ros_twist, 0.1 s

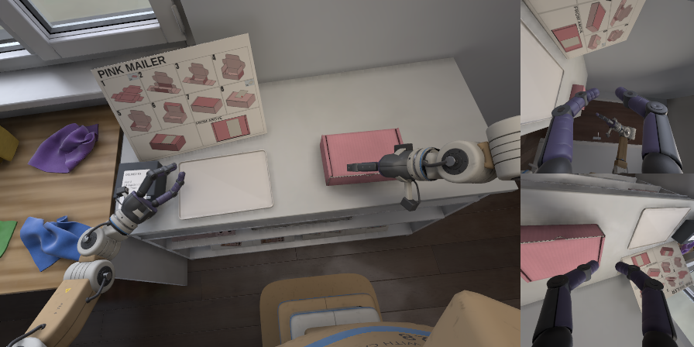R 438 -74 944, 40 42 -82, -11 91 41, 25, tips 0 -21 146, 0 20 146. L 486 365 933, 66 -75 3, 13 15 98, 23, tips 0 20 146, 0 -20 147. Base. Camera 182 132 1559, 40 4 -91, -9 -99 -8

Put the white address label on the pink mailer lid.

right_twist: {linear: {x: 0.000, y: 0.000, z: 0.000}, angular: {x: 0.00, y: 0.00, z: 0.00}}
right_gripper: {position: 0.024}
right_thumb: {thumb_x: 0.000, thumb_y: 0.000, thumb_z: 0.000}
right_index: {index_x: 0.000, index_y: 0.000, index_z: 0.000}
left_twist: {linear: {x: -0.063, y: 0.233, z: -0.045}, angular: {x: 0.02, y: -0.20, z: 0.40}}
left_gripper: {position: 0.024}
left_thumb: {thumb_x: 0.000, thumb_y: 0.000, thumb_z: 0.000}
left_index: {index_x: 0.000, index_y: 0.000, index_z: 0.000}
cmd_vel: {linear: {x: 0.000, y: 0.000}, angular: {z: 0.00}}
